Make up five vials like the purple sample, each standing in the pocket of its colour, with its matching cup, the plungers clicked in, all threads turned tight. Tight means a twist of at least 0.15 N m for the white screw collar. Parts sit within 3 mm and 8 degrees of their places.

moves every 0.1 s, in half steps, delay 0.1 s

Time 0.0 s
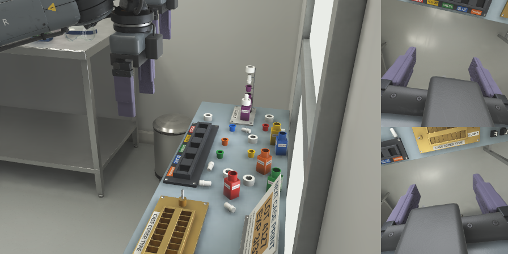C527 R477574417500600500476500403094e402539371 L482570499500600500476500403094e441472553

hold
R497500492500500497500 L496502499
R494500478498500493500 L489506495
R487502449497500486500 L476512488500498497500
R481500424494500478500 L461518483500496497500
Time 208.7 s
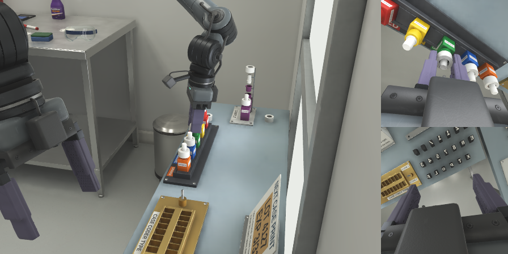C527 R461581350530594483450500413094e374548413 L504628494489599502516504401027e479530553

hold
L500502500497500492500
L500506500497500485500
L499508502497500485500
L501508498497506489500
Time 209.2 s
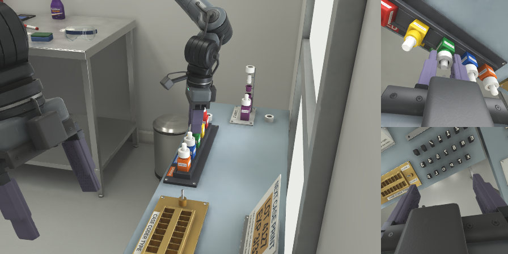C527 R461581350530594483450500413094e374548413 L504628494495600501516502401027e477529556

L500506500498530495500
L500504500499556497500
L500504500498580499500
L500504500500598500500
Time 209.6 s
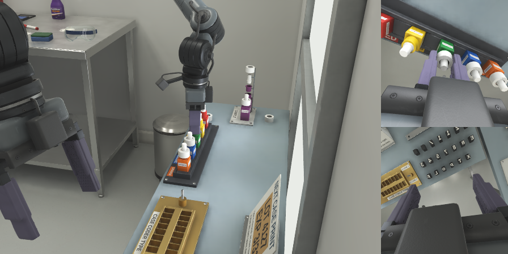C527 R461581350530594483450500413094e374548413 L505629494500600500486500401027e480525559

L500504500500604500500
L500504500500604500500
L498504499500604500500
L498504499500604500500
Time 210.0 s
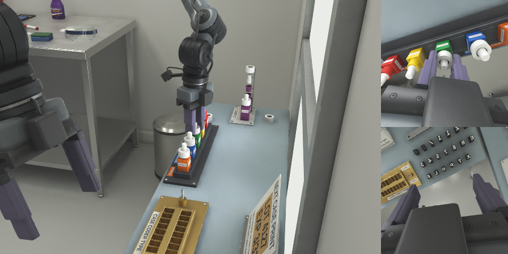C527 R461581350530594483450500413094e374548413 L505629494500600500427500432027e486522559

L498504499500606500500
L498504499499606502500
L498504499499606502500
L498504499500604500500
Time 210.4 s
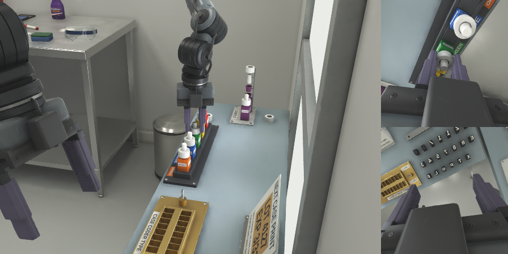C527 R461581350530594483450500413094e374548413 L505629494500600500401500515027e493518558

L498504499500604500500
L498504499499606502500
L499502502499606502500
L497502501500604500500
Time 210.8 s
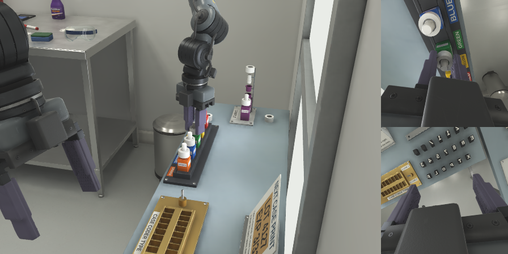C527 R461581350530594483450500413094e374548413 L505629494500600500434500575027e496516557

L497502501500604500500e524488488
L499502502502604501500
L499502502502604501500
L499502502502604501500
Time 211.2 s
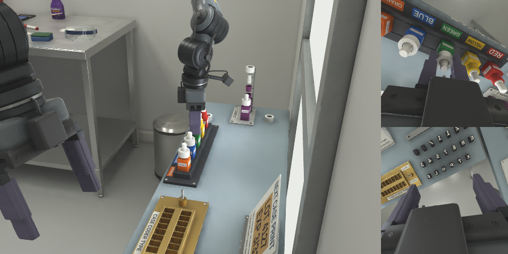C527 R461581350530594483450500413094e374549413 L505629494500600500507500600027e501513555

L499502502502604501500
L499502502500604500500
L499502502500604500500
L499502502502604501500
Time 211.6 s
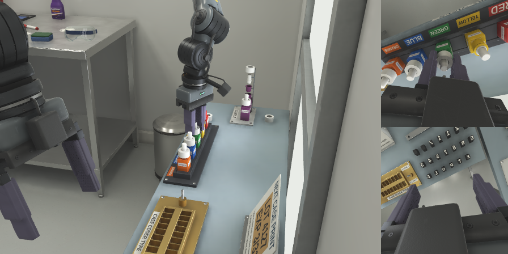C527 R461581350530594483450500413094e374549413 L505629494500600500576500564027e504511553

L499502502502604501500
L499502502502602501500
L499500502500588500500
L499500502500570500500
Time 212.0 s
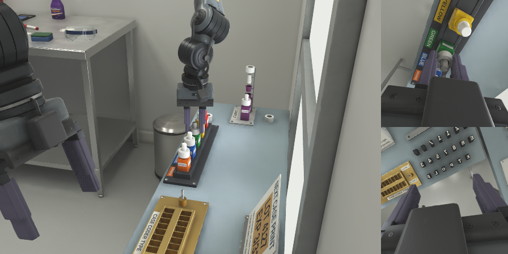C527 R461581350530594483450500413094e374549413 L505629494500600500600500491027e508509551

L499500502500540500500
hold
hold
L500500500502500501510
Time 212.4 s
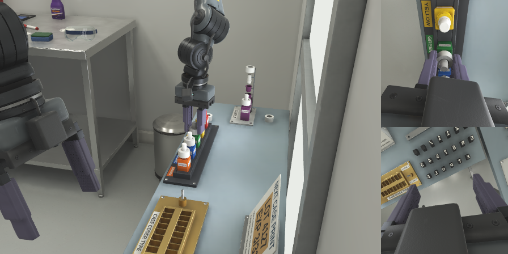C527 R461581350530594483450500413094e374549413 L505629494500600499591500459027e509508551

L500500500502500501509
hold
hold
L502500501500494500500
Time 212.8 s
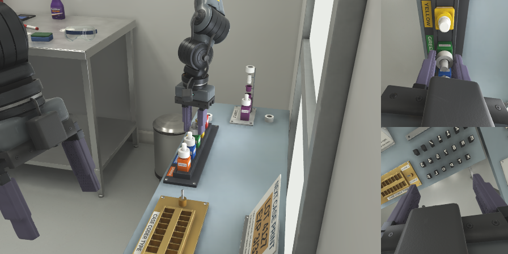C527 R461581350530594483450500413094e374549413 L504629494500600500591500459036e509508550

L503500499500470500500
L500500500500442500500
L498500499500416500500
L500500500501400498500
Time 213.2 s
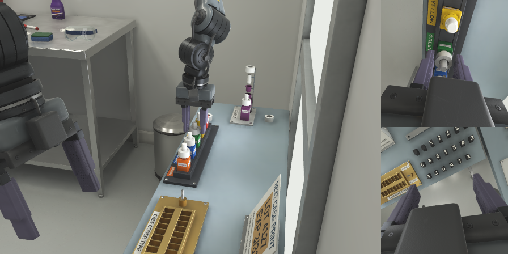C527 R461581350530594483450500413094e374549413 L505629494500600500598500481036e508509551

L500500500500394500500
L500500500500392500500
L500500500500392500500
L498500499500394500500e488508505
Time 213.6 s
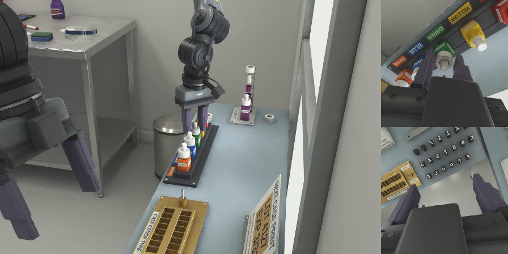C527 R461581350530594483450500413094e374549413 L505629494500600500576500565036e504511554

L499500502500394500500
L502500501500392500500
L500502500500392500500
L500500500500392500500
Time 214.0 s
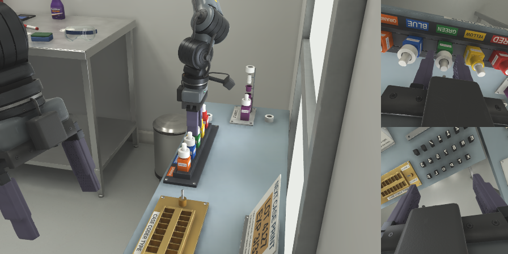C527 R461581350530594483450500413094e374549413 L505629494500600500514500599036e501513555

L500500500500392500500
L500500500500392500500
L499500497500392500500
L499500497500394500500
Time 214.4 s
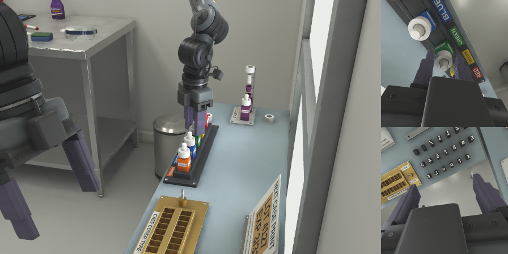C527 R461581350530594483450500413094e374549413 L505629494500600500429500570036e496516557

L500500500502394501500
L502500501500392500500
L500500500500392500500e479510505
L498500499500392500500
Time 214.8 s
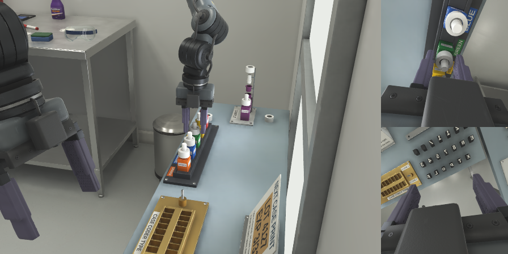C527 R461581350530594483450500413094e374549413 L505629494500600500400500506036e492519558

L501500498500392500500
L500500500500394500500
L500500500500394500500
L500500500500396500500
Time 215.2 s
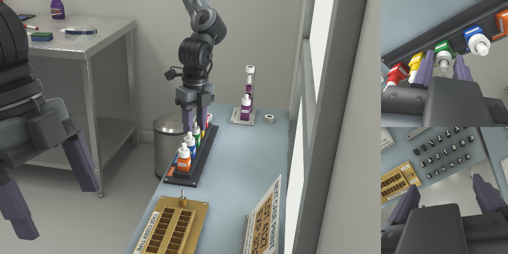C527 R461581350530594483450500413094e374548413 L505629494500600500428500431036e486522559

L500500500500408500500
L500500500500428500500
L500500500500458500500
hold
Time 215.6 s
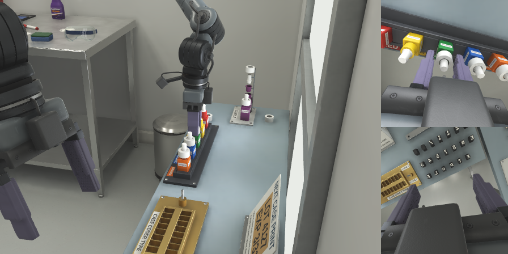C527 R461581350530594483450500413094e374548413 L505629494500600500492500400036e478526558

hold
L500500500500502500479
hold
hold
hold
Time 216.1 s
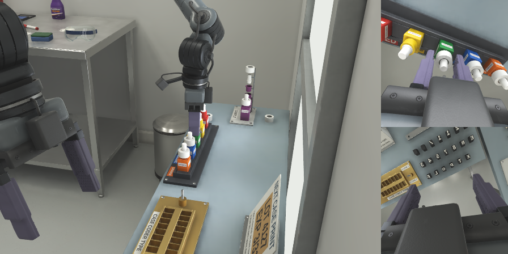C527 R461581350530594483450500413094e374548413 L505629494500600500495500400036e478526558

hold
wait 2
L500504500
L500504500500504500500
L500506500500528500500
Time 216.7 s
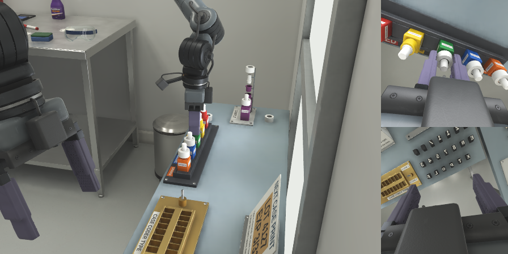C527 R461581350530594483450500413094e374548413 L505629494500600500494500400027e478526558

L500506500500558500500e529486501
L500506500500584500500
L500504500501602498500
L500504500501608498500
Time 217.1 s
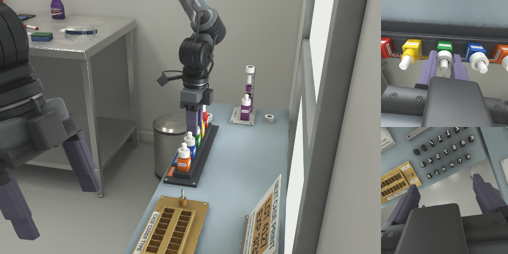C527 R461581350530594483450500413094e374548413 L505629494500600500447500415027e485523558

L500504500500608500500
L500504500500610500500
L500504500500610500500
L500504500500608500500
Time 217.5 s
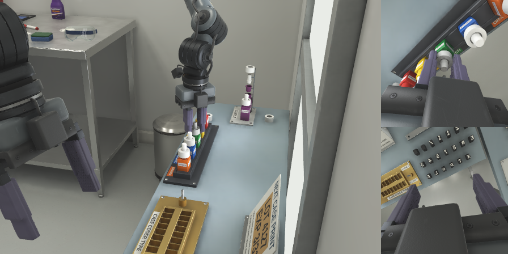C527 R461581350530594483450500413094e374548413 L505629494500600500404500471027e490520558

L500504500500608500500
L500504500500610500500
L498504499500610500500
L498504499500610500500
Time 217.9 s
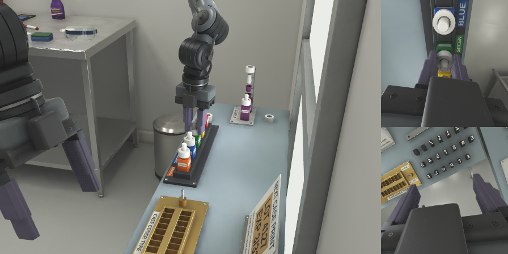C527 R461581350530594483450500413094e374548413 L505629494500600500420500559027e496516556

L500504500500610500500
L499504502500608500500
L497502501500608500500
L497502501500610500500
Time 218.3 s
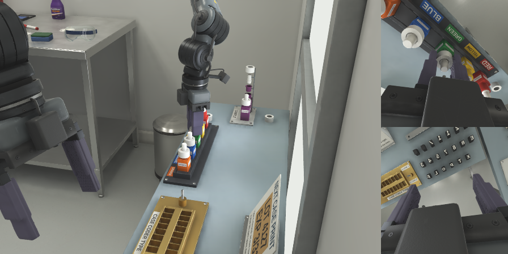C527 R461581350530594483450500413094e374548413 L505630494500600500479500598027e499514555

L499502502499610502500
L499502502499608502500
L499502502500608500500e523488487
L499502502502608501500
